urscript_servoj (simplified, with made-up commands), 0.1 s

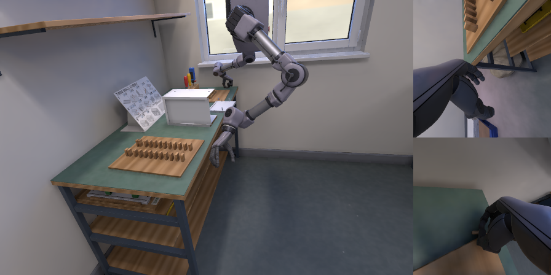R joints -7 43 72 23 -92 132, 247 -655 819, 7 9 -99, -79 -61 -11, 0, tips 15 38 109, 21 50 110, 5 44 74, -11 40 66, -27 37 60. L joints -52 24 105 -39 -55 60, 108 502 816, -31 46 -83, -88 -48 6, 65, tips 15 -6 124, 24 -87 125, 5 -87 125, -14 -86 122, -36 -87 109. Torso joints 559. Base. Camera -60 1355 1417, 24 -85 -47, -97 -21 -11
right: servoj([-0.1207, 0.7435, 1.2642, 0.4049, -1.6076, 2.3124])
right: rq_move(255)
right: set_thumb([0.015, 0.038, 0.109])
right: set_index([0.021, 0.050, 0.110])
right: set_middle([0.005, 0.044, 0.074])
right: set_ring([-0.011, 0.040, 0.066])
right: set_little([-0.027, 0.037, 0.060])
left: servoj([-0.9108, 0.4242, 1.8324, -0.6812, -0.9535, 1.0521])
left: rq_move(81)
left: set_thumb([0.015, -0.006, 0.124])
left: set_index([0.024, -0.087, 0.125])
left: set_middle([0.005, -0.087, 0.125])
left: set_ring([-0.014, -0.086, 0.122])
left: set_little([-0.036, -0.087, 0.109])
set_torso([0.559])
set_base([0.000, 0.000, 0.0000])

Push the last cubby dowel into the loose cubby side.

right: servoj([-0.1439, 0.7706, 1.3088, 0.4361, -1.6313, 2.3300])
right: rq_move(254)
right: set_thumb([0.016, 0.041, 0.108])
right: set_index([0.021, 0.049, 0.109])
right: set_ring([-0.012, 0.040, 0.065])
left: servoj([-0.9099, 0.4244, 1.8301, -0.6831, -0.9525, 1.0538])
left: rq_move(82)
left: set_thumb([0.015, -0.007, 0.124])
left: set_ring([-0.014, -0.087, 0.122])
left: set_little([-0.037, -0.087, 0.109])
